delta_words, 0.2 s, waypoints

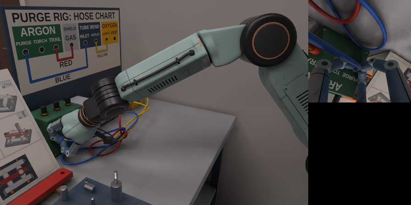R -261 362 608, -66 67 34, -46 0 -89, 6, tips 0 -16 134, 8 4 129, -3 8 130. Base. Camera 419, 1 36 93, 100 -2 0

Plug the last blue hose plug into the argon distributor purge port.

R left 11 up 1 away 4 tipaway 1 tipleft 2 open 8t500524481i475486477m519483477 B500500500
